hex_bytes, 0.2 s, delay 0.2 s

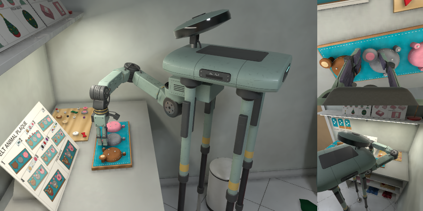R -264 691 1076, 0 100 1, 6 -1 100, 50. Base. Camera 752, 0 43 90, 100 -1 0

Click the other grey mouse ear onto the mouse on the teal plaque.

8018007B1800800800962800800800
